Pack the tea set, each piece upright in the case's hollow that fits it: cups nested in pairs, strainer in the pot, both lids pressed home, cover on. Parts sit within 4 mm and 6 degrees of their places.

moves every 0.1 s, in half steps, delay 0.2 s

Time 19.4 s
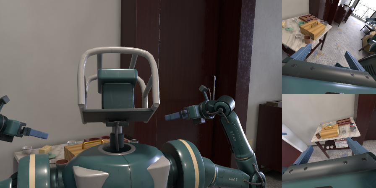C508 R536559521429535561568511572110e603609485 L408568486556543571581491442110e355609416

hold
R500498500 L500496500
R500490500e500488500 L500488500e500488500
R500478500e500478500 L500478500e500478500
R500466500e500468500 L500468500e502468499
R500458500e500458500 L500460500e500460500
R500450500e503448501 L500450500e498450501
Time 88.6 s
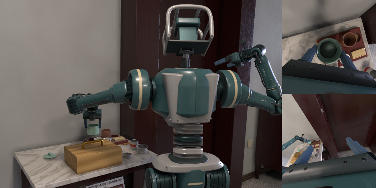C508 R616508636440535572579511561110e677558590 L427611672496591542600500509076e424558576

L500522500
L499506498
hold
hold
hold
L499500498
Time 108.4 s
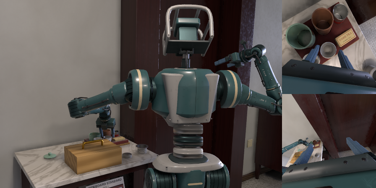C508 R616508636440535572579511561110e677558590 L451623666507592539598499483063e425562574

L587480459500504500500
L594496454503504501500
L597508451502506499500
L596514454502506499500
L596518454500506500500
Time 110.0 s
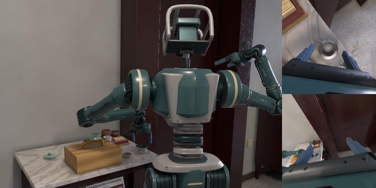C508 R616508636440535572579511561110e677558590 L505624640511591541596500474091e434574580

L501530508499502498500
L501522504
L500514500
hold
hold
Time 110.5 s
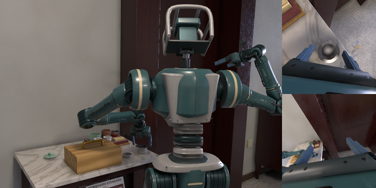C508 R616508636440535572579511561110e677558590 L505630642512591540596500473091e435576579

L500500500500500500478
hold
hold
hold
hold
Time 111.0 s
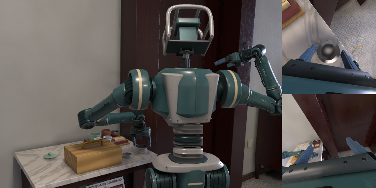C508 R616508636440535572579511561110e677558590 L505630641512591540596500473077e436576579

hold
L500500500500500500496
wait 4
L494476502
L486454507500498500500
L460442520500496500500
L432444530500496500500
L414454539500494500500
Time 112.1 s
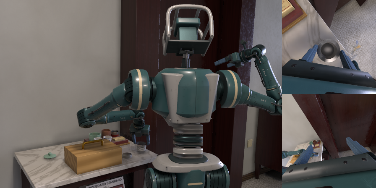C508 R616508636440535572579511561110e677558590 L504625642512591541596500473073e434574579

L407466543500492500500
L402474547500492500500
L399480546501494502500
L399484544501494502500
L401486545500492500500
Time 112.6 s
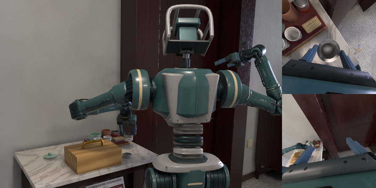C508 R616508636440535572579511561110e677558590 L484615651510591541598499478073e426563574

L399486546500492500500
L399486546501492502500
L399488544501492502500
L401490545502492499500
L405494544500494500500
